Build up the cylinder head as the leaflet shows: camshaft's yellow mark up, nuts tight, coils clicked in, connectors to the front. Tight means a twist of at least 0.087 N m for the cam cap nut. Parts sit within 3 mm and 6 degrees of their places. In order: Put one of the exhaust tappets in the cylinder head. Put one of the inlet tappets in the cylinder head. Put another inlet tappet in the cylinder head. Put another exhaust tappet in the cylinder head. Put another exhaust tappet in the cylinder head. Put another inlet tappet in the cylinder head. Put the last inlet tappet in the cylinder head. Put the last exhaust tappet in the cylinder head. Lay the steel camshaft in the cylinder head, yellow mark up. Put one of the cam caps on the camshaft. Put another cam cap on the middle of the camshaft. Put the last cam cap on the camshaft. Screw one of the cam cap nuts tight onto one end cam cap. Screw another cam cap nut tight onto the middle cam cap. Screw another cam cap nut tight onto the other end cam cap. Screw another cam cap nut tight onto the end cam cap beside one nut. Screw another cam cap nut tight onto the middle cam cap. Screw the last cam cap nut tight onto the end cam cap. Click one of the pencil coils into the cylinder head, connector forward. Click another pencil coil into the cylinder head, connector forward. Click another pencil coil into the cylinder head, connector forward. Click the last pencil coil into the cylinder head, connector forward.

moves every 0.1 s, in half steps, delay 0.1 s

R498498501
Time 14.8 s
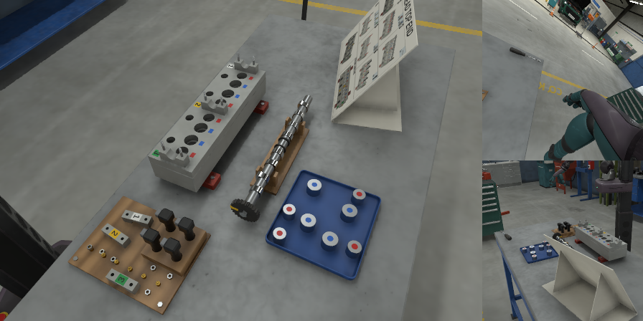C550 R395600275500600500565500424096t515488623i521606624m504606625r487607622l472604602e337484341

B500503502
B501510507
B503521514
R501500502 B504533522
B505543529
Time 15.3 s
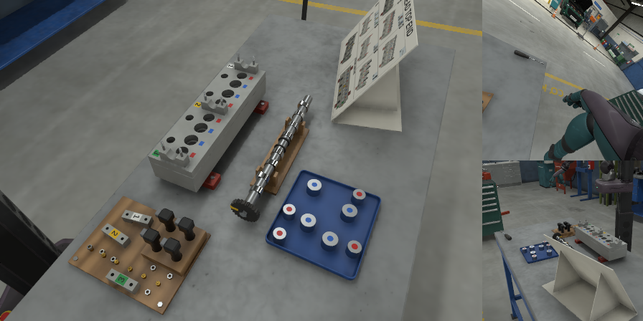C550 R403600282500600500568500426096t515488623i521606624m504606625r487607622l472604602e344483347

B505551534
B506557539
B506562542
B506565545
B506567546
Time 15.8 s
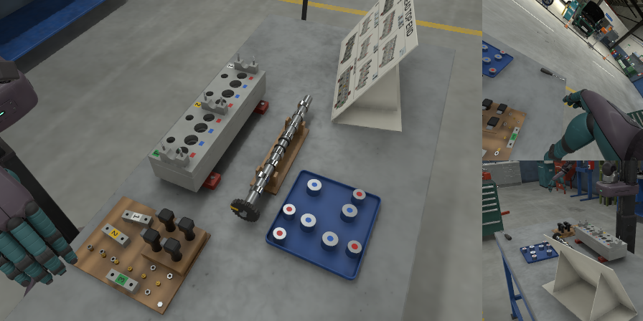C550 R439600315500600500578500437096t515488623i521606624m504606625r487607622l472604602e370484369

B506567546
B507565544
B506561541
B506555537
B505547532
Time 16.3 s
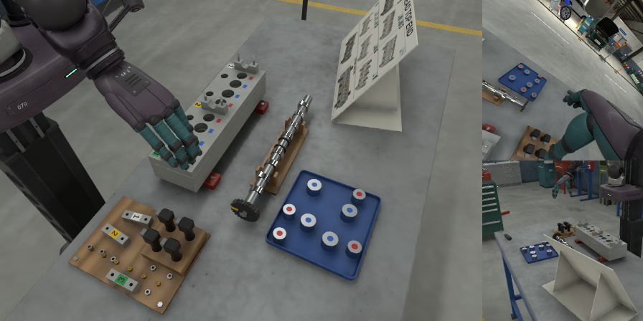C550 R471600355500600500586500450096t515488623i521606624m504606625r487607622l472604602e395483398

B504538526
B503529520
B502519513
hold
hold
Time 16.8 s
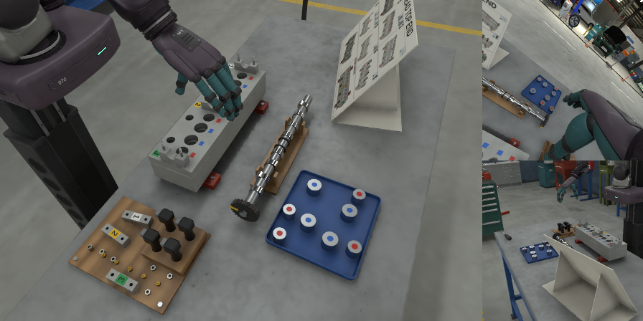C550 R483600374500600500590500455096t515488623i521606624m504606625r487607622l472604602e403483411

hold
hold
hold
hold
hold
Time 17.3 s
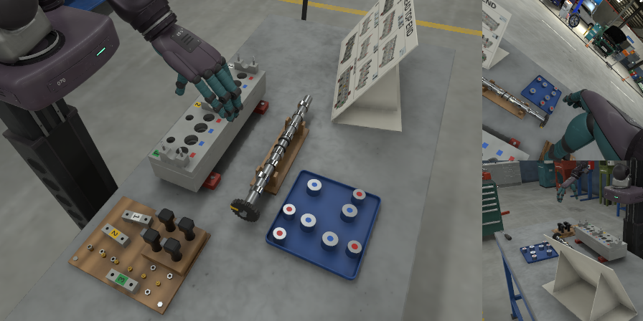C550 R482600373500600500589500455096t515488623i521606624m504606625r487607622l472604602e403484411

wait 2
Rr500499500
Ri501500500m501500500r500480501l501492504
Ri502500500m502500500r501448487l503463506
Ri502500500r502438457l507439486
Rr502459447l506447460
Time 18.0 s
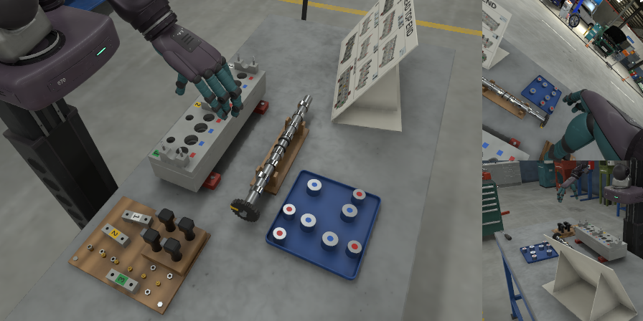C550 R482600373500600500589500455096t515488623i522605624m505606625r488567616l474579609e403484411

Rl504474456
Rr501499488l500497474
Rr500500498l500500492
R501502498t500505501i500493501m500494500r500500497l501501495
R510514494500492500500t500512501i500485501m500488500
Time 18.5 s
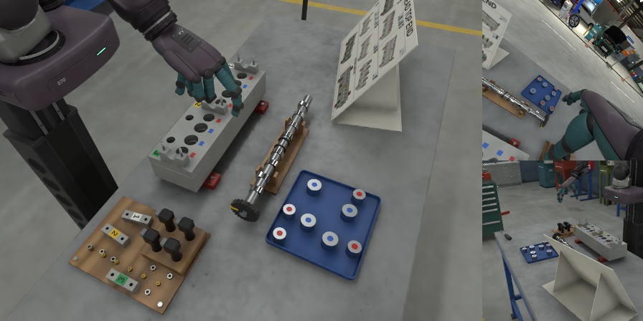C550 R482600373500600500589500455096t515489623i523603625m506605625r490540569l479539562e404484411

R519528490500486500500t500513501i501486501m500488500
R529542485500480500500t500513500i501489500m500488500l500500499
R538550481500476500500t500512500i500489500m500488500
R544556480501472498500t500513500i500489500m500488500
R551564478501468498500t500512500i500490500m500488500
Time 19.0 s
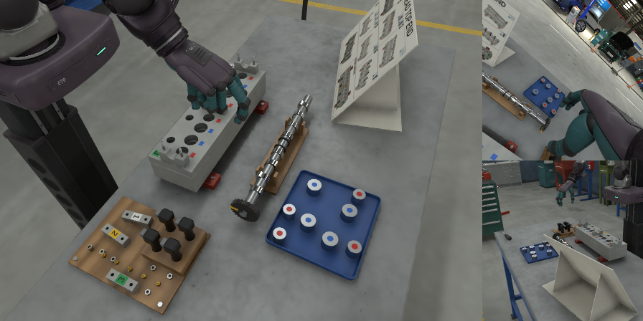C550 R489609370499600500595501469058t515510624i524582626m506584625r490540566l479539560e411488394

R562576475501462498500t500504500i500495500m501495500
R572588471501456498500t500503500i500497500m501495500
R576596470501452498500t500499500m500499500
R576598468501452498500t500509499i499494499m500495499r500500498l500500499
R574598468501452498500t500502500i500498500m500499500r500500499l501500500
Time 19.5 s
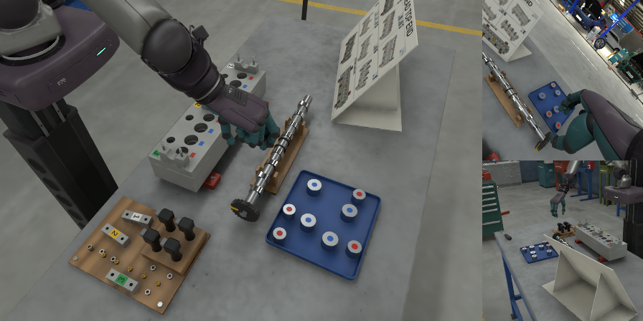C550 R504627364499600500600501500044t515517624i524575625m506576625r490540566l479539559e421507364

R570596469501452498500t500509499i500496499m500495499r500500498l500500499e545630404
R561588472501450498500t500498500i500503500m500501500r500500501l500500501
R551586480501456498500i500503500
R541594484501470498500
R532598488
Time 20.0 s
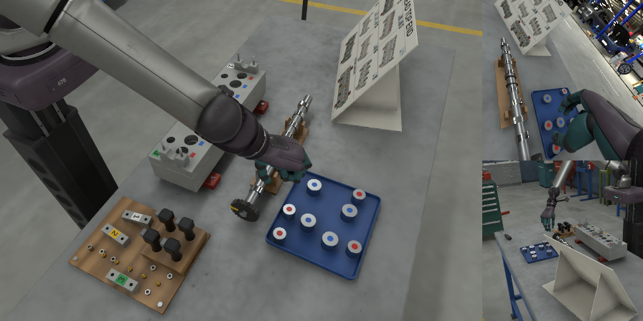C550 R517645358500600500595500531041t515519624i523575625m506575625r490540566l478539560e430533347

R520590493500494500500
R509566498
R500536500
hold
hold
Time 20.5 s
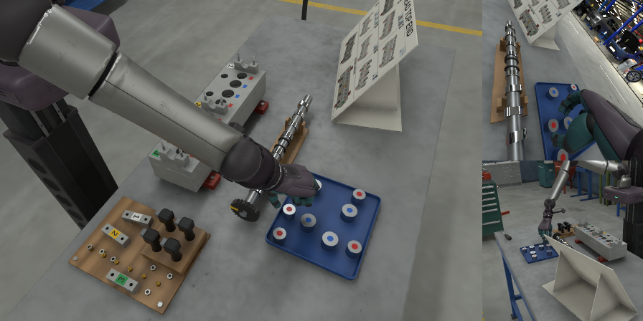C550 R520660357500600501594500535042t515518624i524576625m506576625r490540566l478539560e434545345

hold
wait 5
R498516499
R500534500498500499500
R500544500
R502540501
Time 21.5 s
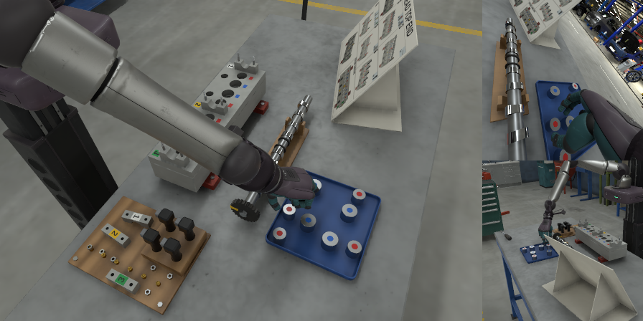C550 R520664357500600500594500535042t515518624i524576625m506576625r490540566l478539560e435549344

R499526502
R498512501
hold
Rt500505500i500496500m500496500
hold
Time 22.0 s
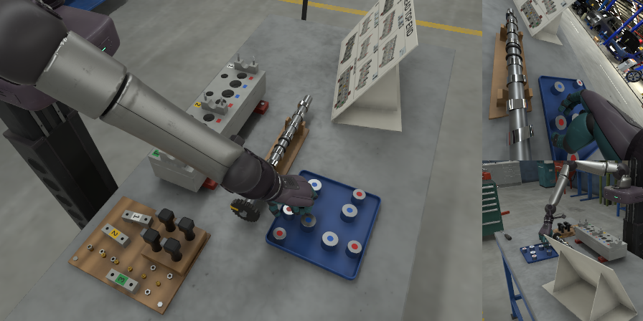C550 R520668357500600500594500535042t515518624i524576625m506576625r490540566l478539560e435552344

Ri500495500m500496500
Rt500503500i500496500m500496500
Rt500503500i500496500m500496500
Ri500496500m500496500
Rt500503500i500496500m500496500
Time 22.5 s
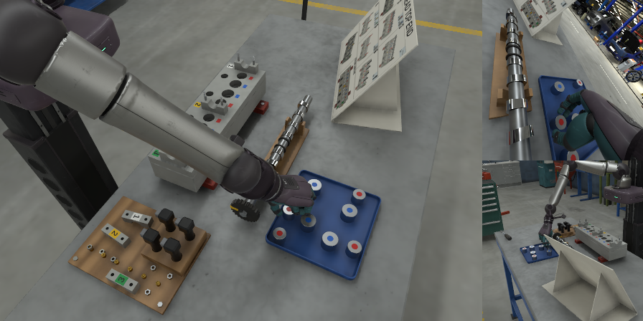C550 R520668357500600500594500535029t515525624i524568625m506569625r490540566l478539560e435552344

Rt500503500i500496500m500496500
Rt500503500i500496500m500496500
Rt500498500i500495500m500501500
Rt500503499i500499499m500499499l501500499
Rt500511498i499497499m500496499r500501498l501500498
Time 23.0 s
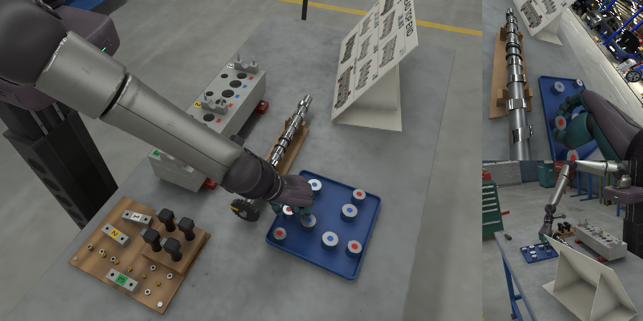C550 R520668357500600500594500535025t515525624i524563626m506566625r490540566l478539560e435552344

Rt501514497i499497499m500494499r500500497l501500497
Rt501510498m500495499r500500497
Rt501510498i499495499m499494498r500500497l501500497
Rr500500497
Rt501511497r500500497l500500498
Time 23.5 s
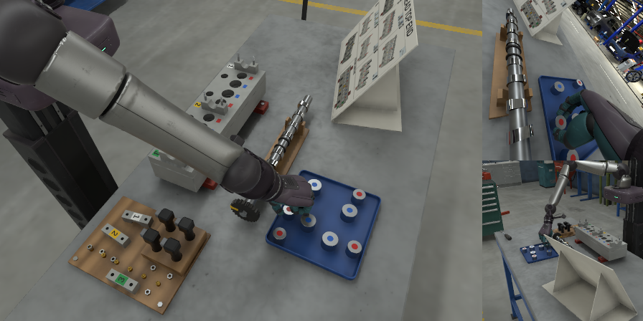C550 R520668357500600500594500535022t516527624i523564625m506565625r490540562l479539556e435552344

Ri500495498r500500497l500500498
hold
R498486501t500511497r500501497l500501498
R498460501
R497428512
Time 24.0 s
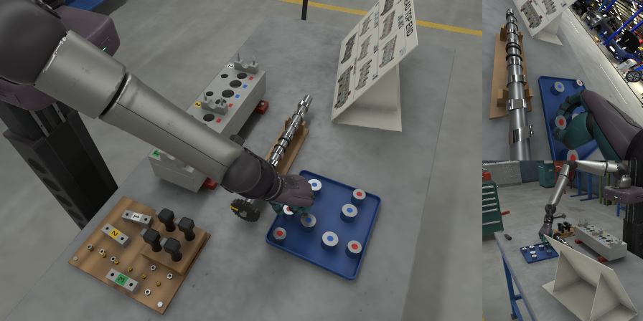C550 R520666357500600500594500535022t515528624i524564625m506565625r490540558l479540553e435550344

R492402529r500501499l500501498
R487400557
R482412586i499495499m500494497r500501499
R476430609t501513497i499494499m500493497r499501499
R475440620t501515496i499493498m500492497r499501499
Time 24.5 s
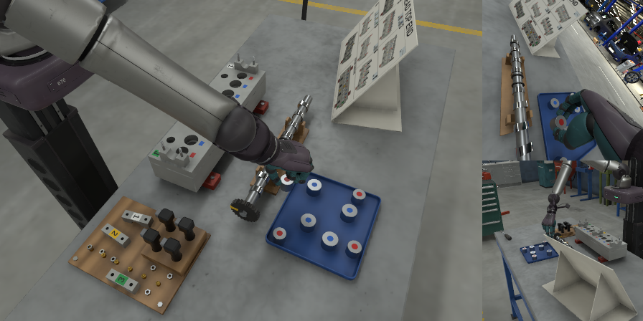C550 R517647372500600499594500535022t515528624i524564625m506565625r490542556l478541551e434531351

R474444623r499502499
R474446623t501516496i499492498m500491497
R472446623
R472446623
R472448623
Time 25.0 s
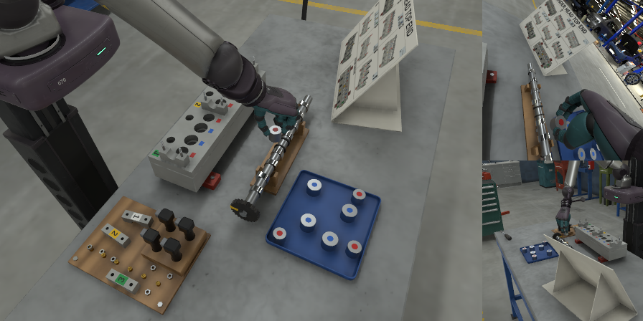C550 R513636396500600499594500535021t515528624i524563625m506565625r489543556l478541551e436515367

R470454624
R468462622500506500500
R470468614500520500500
R471476604500534500500e508450638
R473482596500542500500e503458649
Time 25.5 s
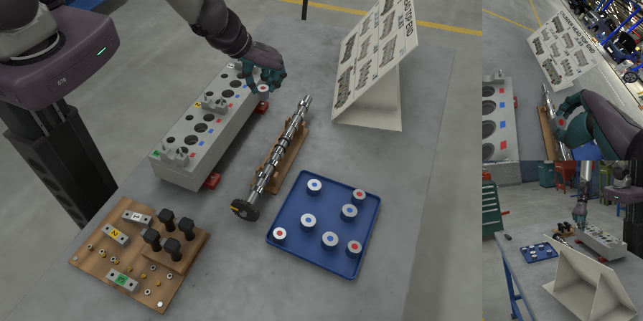C550 R507629421500600500597500526021t515528624i524563625m506565625r489543556l478541551e438503391

R473488588500546500500e498468652
R472490584500546500500e491476655
R473492580501546498500e485484647
R473496580501546498500e482494632
R474498578498548499500e484502611
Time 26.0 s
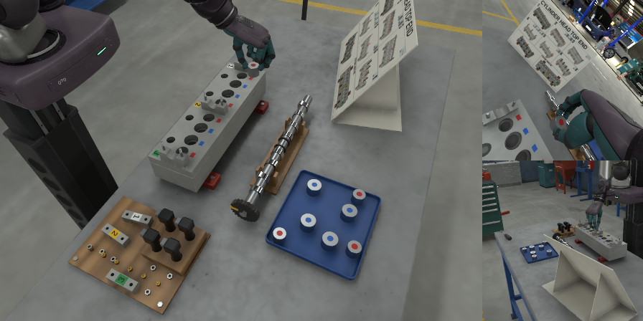C550 R502627442501600501599500489021t515528624i524563625m506565625r489543556l478541551e436497421

R474500578498548499500
R473502574499548502500
R473508565500546500500
R476528554500538500500
R476562543500524500500
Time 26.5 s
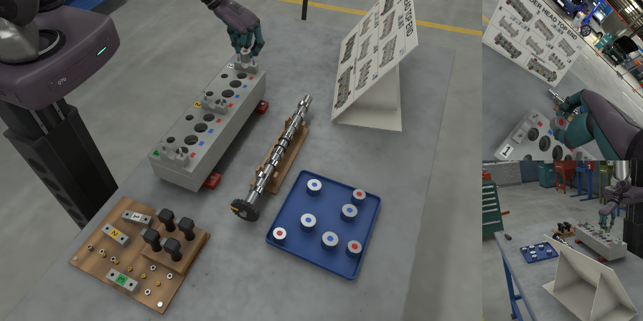C550 R498628455501600500591499459021t515528624i524563625m506565625r489543556l478541551e436500436

R482580530
R487578517
R490556506
R494530500500500500500
hold
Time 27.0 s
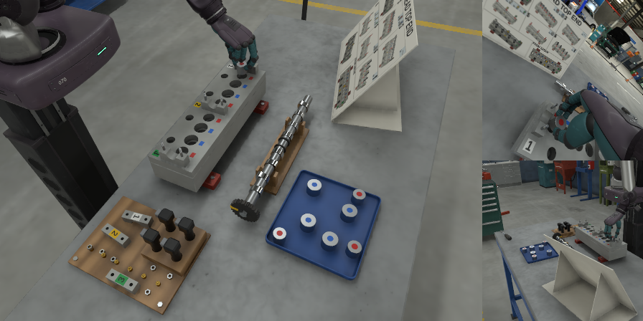C550 R495643459500600500589500455021t515528624i524563625m506565625r489543556l478541551e444510444

hold
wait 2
R496500499
R496504499
R496508499
R498510499
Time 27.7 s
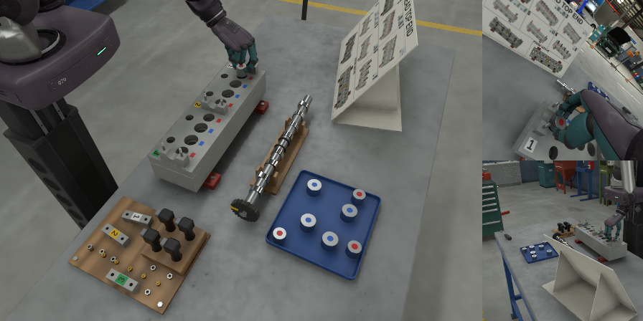C550 R495643459500600500589500455021t515528624i524563625m506565625r489543556l478541551e444511445

R498512499
R498512499
R498512499e503510513
R498512499
R496512499
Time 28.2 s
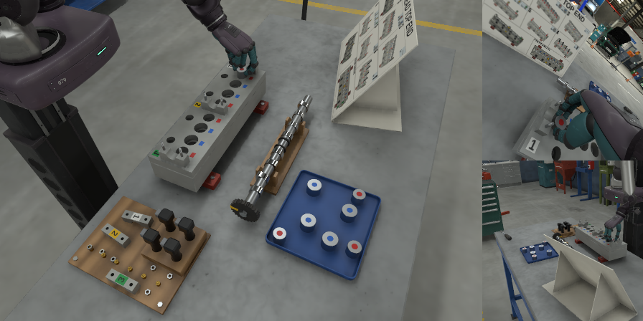C550 R495646459500600500589500455021t515528624i524563625m506565625r489543556l478541551e446513446

R496510499t502517495i498492497
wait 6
R496498499
hold
hold
Rt501508498i499496499m500495498
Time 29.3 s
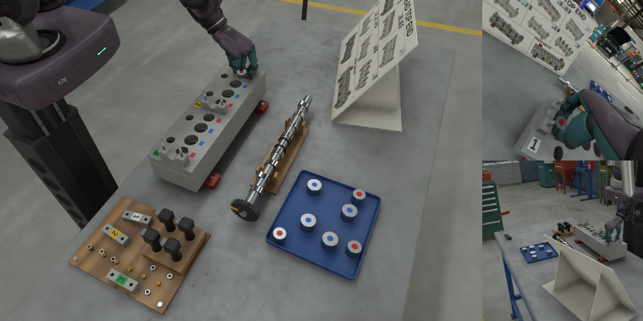C550 R495648459500600500589500455022t515528624i523563625m506565625r489543556l478541551e446514447

Rt499500500i500499500m500499500
Rt500498500i500502500m500502500
Rt500496500i500504500m500504500
Rt500491500i500511500m500510500r500499502l500499501
Ri500511500m500510500r501496504l501498505
Rt500495500i500507500m500506500r500499505l501498505
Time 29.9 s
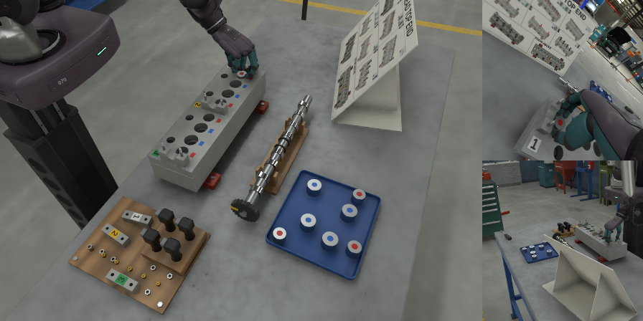C550 R495648459500600500589500455036t515521624i523571625m506573625r490543557l478541551e446514447

Rm500501500r500499503l501498504
Rr500501504l500500504
hold
Rr500501503l500500503
Rr500500502
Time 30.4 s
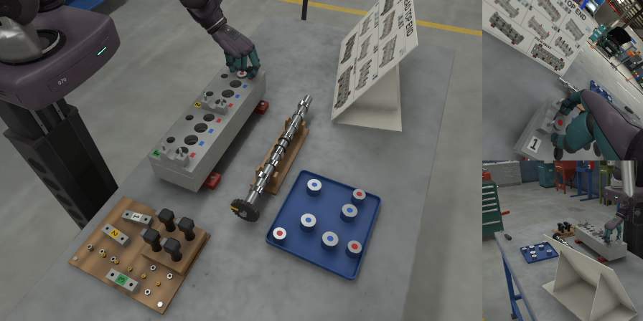C550 R495648459500600500589500455043t515518624i523576625m506576625r490542564l478539559e446514447

hold
Rr500499501
R497484497r500499501
R497458497
R504430485t500498500i500503500m500503500
R514412462
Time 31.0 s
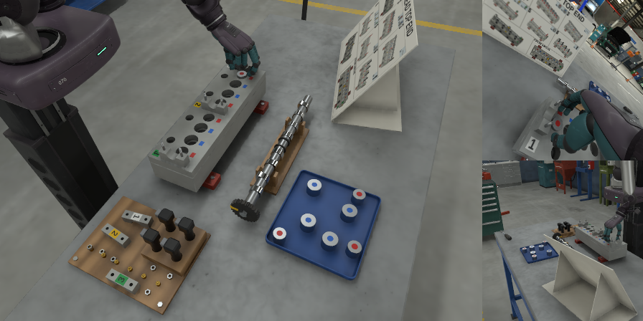C550 R495642459500600500589500455044t515517624i523576625m506576625r490540566l478539560e443510445

R530422431t500498500
R543450404
R554480386
R559496377
R559502375
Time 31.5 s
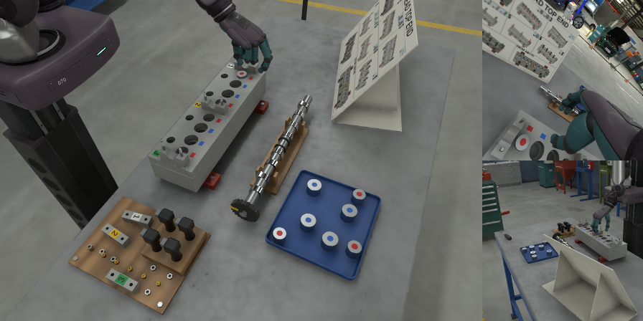C550 R506633437500600500589500455048t515516624i523578625m506579625r490540566l478539560e441503432

R557508374
R555512374500498500500
R555518374500494500500
R557524376501490498500
R557530376501486498500
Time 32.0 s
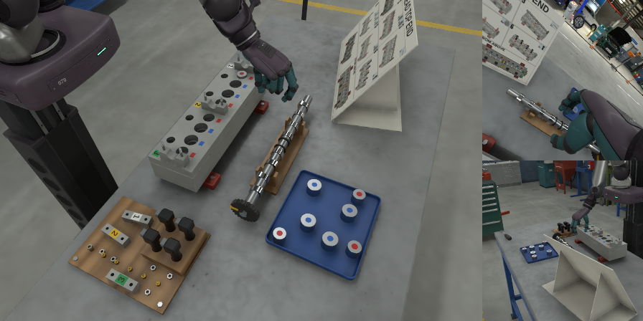C550 R517636413500600500591500458048t515516624i523578625m506579625r490540566l478539560e448507420

R556534378501486498500
R554536380500486500500
R554536380501486498500
R554538380501484498500
R551550389501486498500
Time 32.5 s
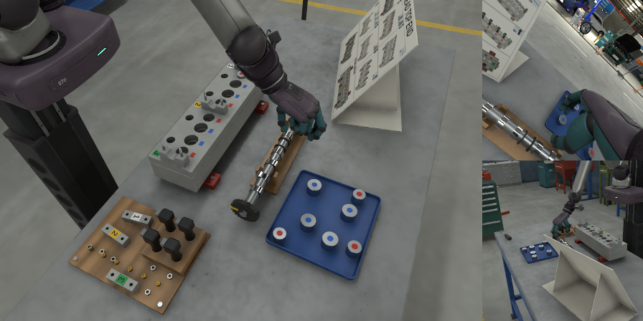C550 R531645385500600500595500469048t515516624i523578625m506579625r490540566l478539560e456517399

R543568404501488498500
R532580432
R517576459501496498500
R506556483
R501530496
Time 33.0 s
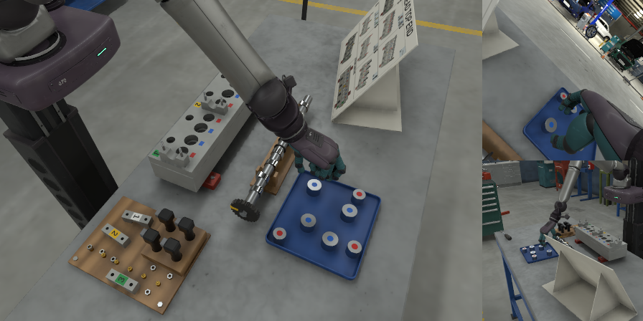C550 R536660373500600500596500474048t515516624i523578625m506579625r490540566l478539560e460533383

R498512499
hold
hold
R498498499
R498500499
R500512500
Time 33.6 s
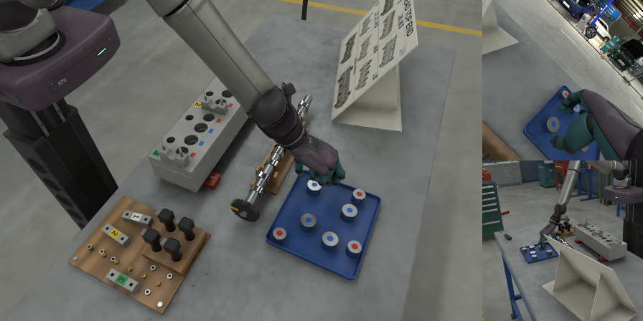C550 R537661373500600500596500473048t515516624i523578625m506579625r490540566l478539560e460535381

R500526500
R500532500
R498532499
R500526500
R498524501
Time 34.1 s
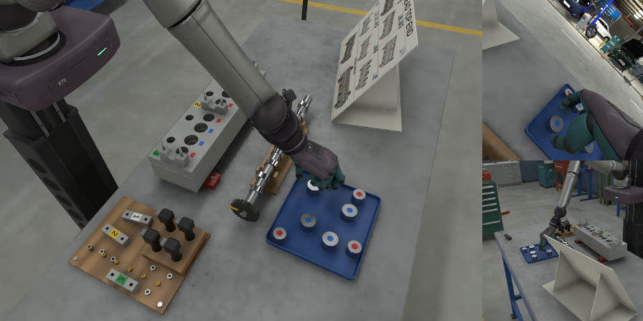C550 R537667373500600500596500473048t515516624i523578625m506579625r490540566l478539560e462541380

hold
R496508499
hold
Rt500506500i500495500m500495500
R498498499
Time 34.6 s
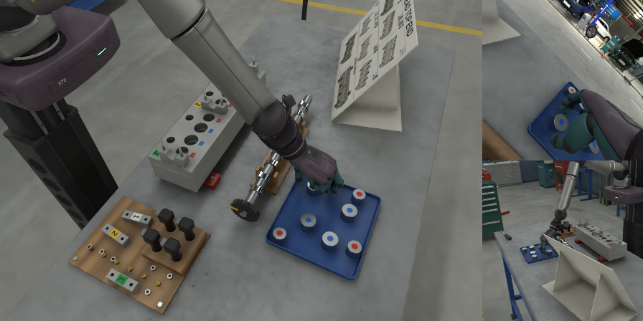C550 R537669373500600500596500473048t515516624i523578625m506579625r490540566l478539560e462542379

Ri500495500m500495500
Rt500504500i500495500m500495500
Rt500504500i500496500m500495500
Rt500504500i500495500m500495500
Rt500504500i500495500m500495500
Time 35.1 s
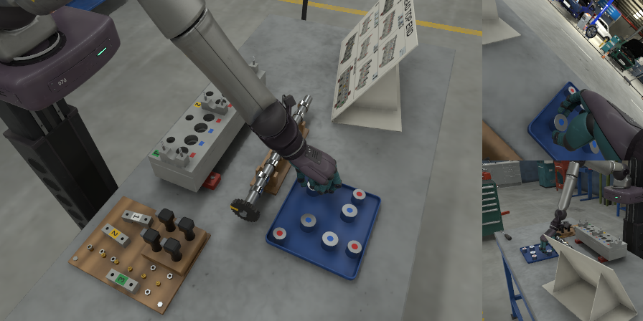C550 R537669373500600500596500473032t515523624i523570625m506570625r490540566l478539560e462542379

Rt500499500m500495500
Rt500504499i500499500m500498499
Rt501511497i500497499m500497498r500500498l501501498
Rt502519495i499495498m500495497r500500497
Rt502518495i499493498m500493497r500500497l501501497
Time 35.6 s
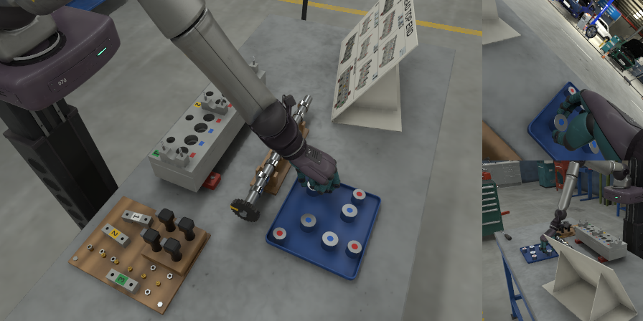C550 R537669373500600500596500473028t515525624i524568625m506568625r490540565l479539559e462542379

Ri499492498m500491497r500500497
Rt501516496r500500497l500500498
Rr500500497l500500498
Rr500500497l500500498
hold
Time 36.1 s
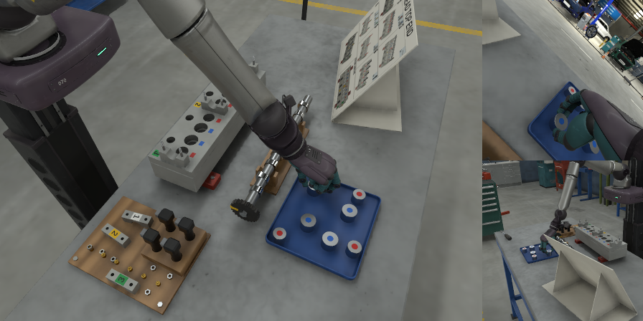C550 R537669373500600500596500473027t515526624i524568625m506568625r490540559l479540554e462543379

Rr500501497l500501498
hold
R498482499
R498456499r500501499l500501498
R491422510
R480398528
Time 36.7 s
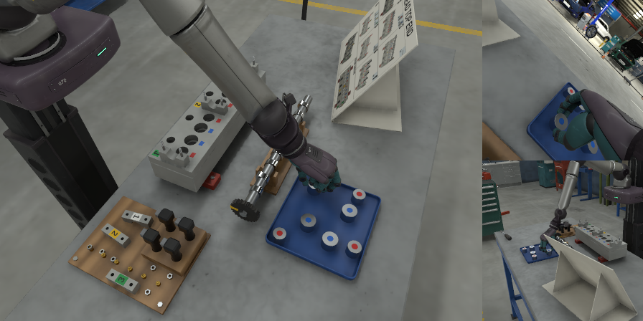C550 R537663373500600500596500473027t515526624i524568625m506568625r490542557l478542551e461537381

R468392554r499501499
R453406579e468404566
R443422599e466412568
R438430606e465420573
R437434610e462424583
